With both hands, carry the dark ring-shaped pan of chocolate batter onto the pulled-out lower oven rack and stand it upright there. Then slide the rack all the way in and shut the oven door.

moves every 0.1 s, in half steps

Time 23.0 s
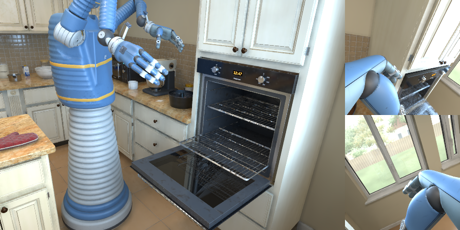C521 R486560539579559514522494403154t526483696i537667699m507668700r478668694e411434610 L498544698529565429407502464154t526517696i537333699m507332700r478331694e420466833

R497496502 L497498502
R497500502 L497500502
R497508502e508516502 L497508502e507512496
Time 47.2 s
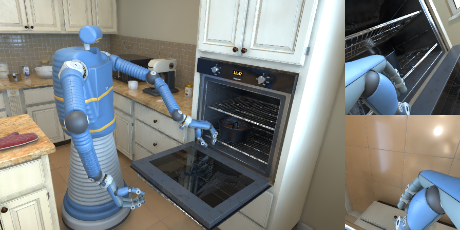C521 R463759556597509521494599485024t527550698i537600700m508599700r478599694e390619518 L576709650541591498409540492030t527454698i537397700m507398699r477390695e464610733

R540494539t499504500i500496500m500495500r500495500 L414430470502498496500e513458508
R548494548i500496500m499495500r500495500 L385418467505498497500r500501500e514448510
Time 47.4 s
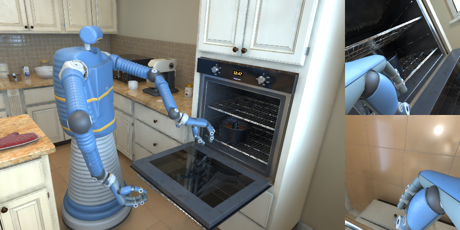C521 R467759559597509521494599485019t527552698i537598700m508596700r478597694e392620520 L568703648543590499410542491030t527454698i537397700m507398699r475383697e466606735

R552492550500500500500t500503500i500496500m499495500r500495500 L369414485508496497500r502511498e514440517
R549488549t500504500i500496500m500495500r500495500 L365416505507496500500r502512497e514440522
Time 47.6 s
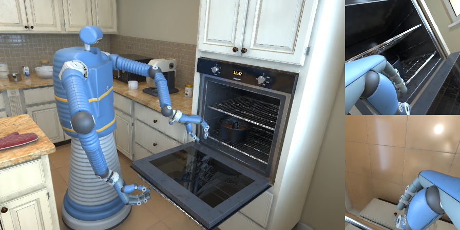C521 R471758564597509521495599485015t526554698i537595700m507593700r478594694e395621521 L557695646545589501411545491030t527454698i537397700m507398699r477390695e468600738

R546474541i500495500m500495500r500495500 L366422533507494503500r502509498e513440539
R537462535t500504500i500495500m500495500r500495500 L372428553
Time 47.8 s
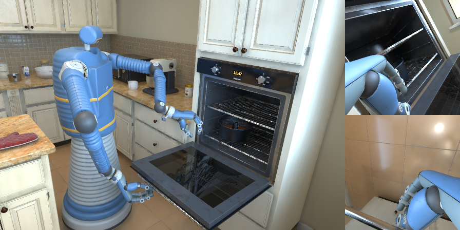C521 R475757567597509521494599485006t527559697i537592700m507590700r478590694e398621523 L545688649545589502411545491031t527454698i537397700m507398699r478396694e469594742

R525444524501498502500t500504500i500495500m500495500r500495500 L380436576504494507500
R519424518500496500500t499499502i500495500m500495500r500495500 L383440588504494509500
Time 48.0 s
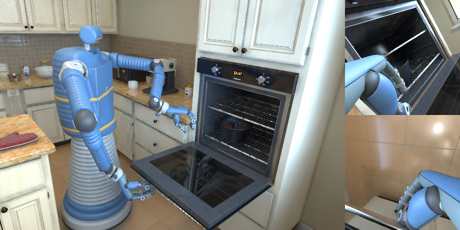C521 R475754568597509521494599486000t529571695i537591700m507587700r478587694e398619522 L535683655545589502411545490031t527454698i537397700m507398699r478396694e470589748

R519398514500494500500t497495503i500495500 L386446600500494512500e508456581
R520376516498492501500t498494503i499492499 L392450606499494513500
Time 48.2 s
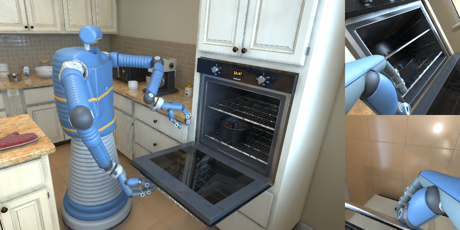C521 R475746568597509523494599486000t529573695i538592701m507585700r478585694e395614519 L524678663543590502410543489031t527454698i537397700m507398699r478396694e471584756

R525358520499490503500t498494502i499493498m500498499 L401460612499494513500
R531346525501490502500e431404452 L412468610500494514500e498474592
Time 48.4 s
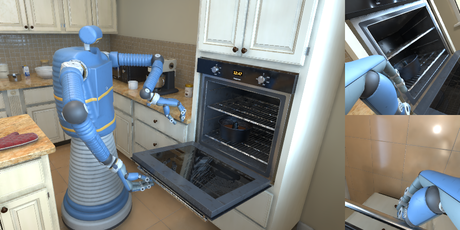C521 R475735568596511525492599486000t529574695i537592702m507584699r478585694e390605515 L516675673541591501409540487031t527454698i537397700m507398699r478396694e471581765

R540336531500488500500e399418451 L426478599500496512500
R547328539500488500500t497492501i500492498e386440460 L440484584500496512500
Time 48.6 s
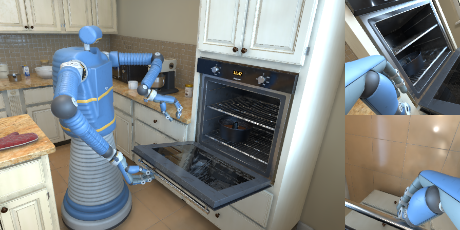C521 R476723569595512528492599487000t529574695i537593702m507584699r478585694e381598510 L509673681538593500408538486030t527454698i537397700m507398699r478396694e470579774

R553330544499488498500i500492498e394454469 L462492556
R553338544499488498500e419464481 L482494531
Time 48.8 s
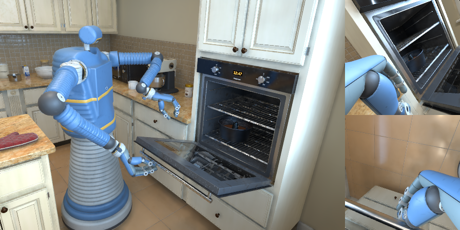C521 R480709573594512532492599487000t529573695i538591702m507583699r478585694e369593507 L506672686536593500408536485031t527454698i537397700m507398699r478396694e469578780

R550348544499490498500t497492501i500494498e445468488 L494498509
R551352545500490500500
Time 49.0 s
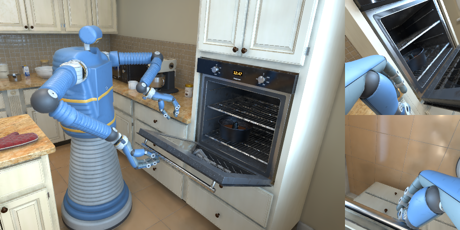C521 R483697576593512534492599487000t528572695i538591701m507583699r478585694e362590505 L506672687535594501407535485030t527454698i537397700m507398699r478396694e469578781

R557352551500490500500 L497496499
R564348558500488500500
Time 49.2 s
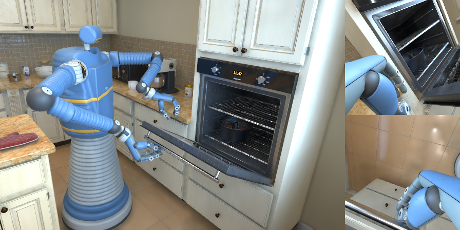C521 R487686579592512537492599488000t528572694i538590701m507583699r478585694e358588505 L506672686535594502407535485031t527454698i537397700m507398699r478396694e469578780

R573346567498488501500
R579346573498488501500t498492502i500496499
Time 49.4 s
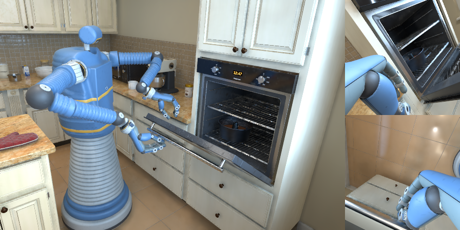C521 R492674584591512540492599488000t528572694i538590701m507583699r478585694e358586505 L506672687535594502407535485031t527454698i537397700m507398699r478396694e469577780

R585350578498488501500 L498498504
R587356582498488501500
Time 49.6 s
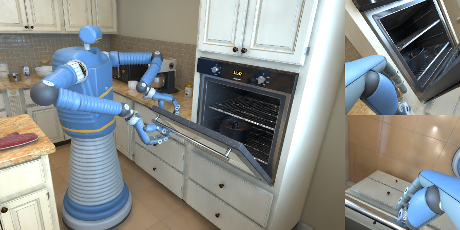C521 R499662590589513543492599488000t528571694i538590701m507583699r478585694e363582505 L506672687535594502407535485031t527454698i537397700m507398699r478396694e469577780

R591362584498488501500
R594368589498488504500
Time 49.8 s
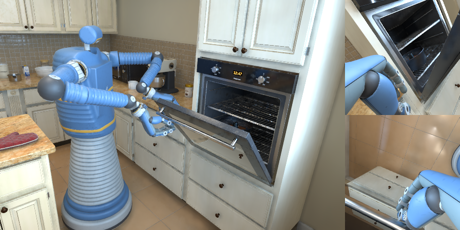C521 R506652596588513547492599488000t528571695i538590701m507583699r478585694e371576507 L506672687535594502407535485031t527454698i537397700m507398699r478396694e469577780

R598374591498488504500
R603380595497490502500
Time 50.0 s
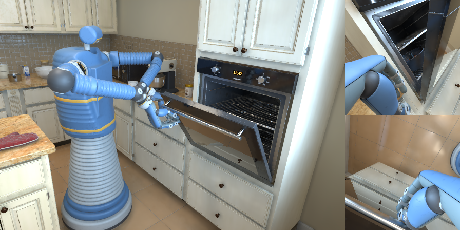C521 R514642604586514550491599488000t528571695i538590701m507583699r478585694e380568510 L506672687535594502407535485031t527454698i537397700m507398699r478396694e469577780

R607386598497490502500t498493501e629404569
R609396601497490502500e628412579
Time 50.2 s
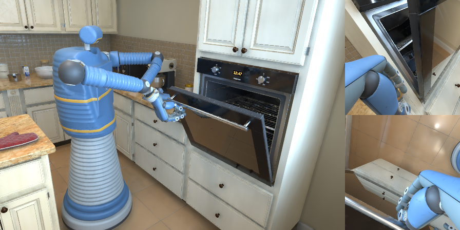C521 R523634612584514552491599488000t527570694i538589701m507583699r478585694e390560515 L506672687535594502407535485031t527454698i537397700m507398699r478396694e469577780

R611404604499488503500t498494501e623420587
R611412604499488503500
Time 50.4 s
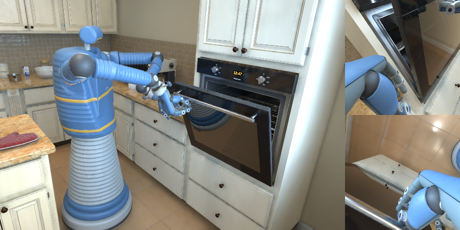C521 R533627620582515555490599488000t527569694i538589701m507583699r478585694e400553521 L506672687535594502407535485031t527454698i537397700m507398699r478396694e469577780

R611420604499490503500
R605432599498490501500
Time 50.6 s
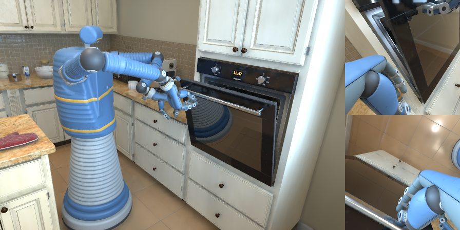C521 R542621629580516558490599488000t527569694i538588701m507583699r478585694e409547529 L506672687535594502407535485031t527454698i537397700m507398699r478396694e469577779

R596444592498492501500
R584456581498492501500
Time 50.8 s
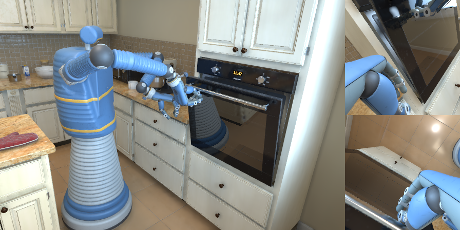C521 R551617637578516560489599488000t527568695i538588701m507583699r478585694e418545536 L506672687535594502407535485031t527454698i537397700m507398699r478396694e469577779

R572464570498494501500t499496501
R564470561498496501500i499498499
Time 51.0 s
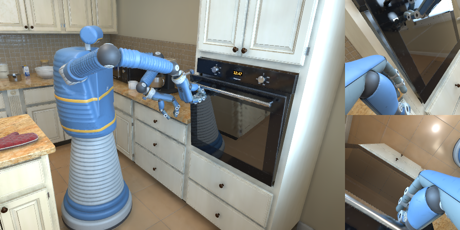C521 R557614643577517562489599487000t526567695i538588701m507583699r478585694e424544542 L506672687535594502407535485031t527454698i537397700m507398699r478396694e469577779

R554476553500496500500t499497501i499497499
R546486544t501508498i499493497m501497499
